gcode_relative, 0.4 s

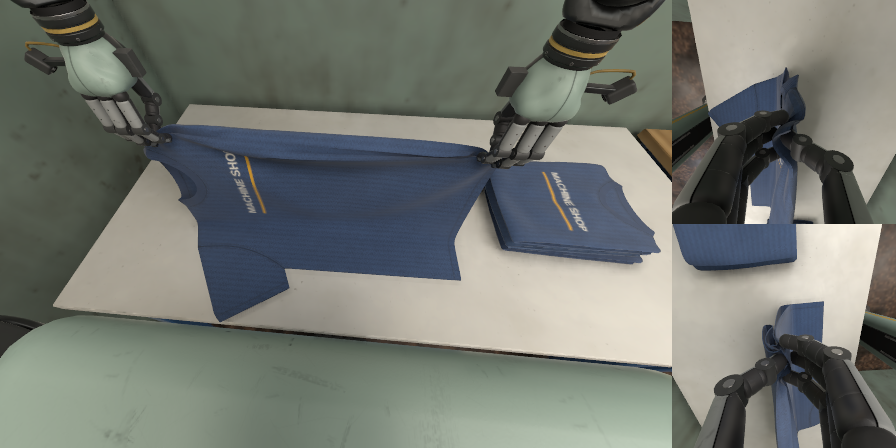R 461 -236 1068, 1 0 -100, -100 0 -1, 1, tips 0 -6 142, 23 4 144, 0 13 147, -23 3 144. L 462 362 1070, 0 0 -100, 100 0 0, 2, tips 0 5 141, 23 -4 144, 0 -14 148, -23 -4 144. Base. Head 5 58. Camera 123 7 1355, 52 5 -85, 9 -100 0

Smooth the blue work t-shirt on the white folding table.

T1 G91 G1 X0.0 Y-0.3 Z1.4 A0.0 B0.0 C0.0 S0.0
T2 G91 G1 X0.0 Y0.0 Z0.0 A0.0 B0.0 C0.0 S0.0
